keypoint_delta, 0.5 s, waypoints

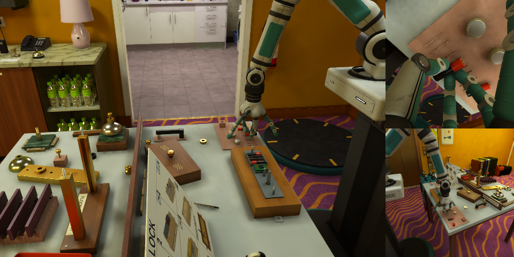R 241 626 1146, 0 100 0, -10 0 99, 11, tips 0 -14 146, 100 -32 140, 7 11 146, -8 11 146, -99 -32 139. Base. Camera 662, 0 47 88, 100 1 0

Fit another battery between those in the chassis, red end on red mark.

R498492494499500511501500489t500508496i490503505m496495497r503494497l510503505 B500501499
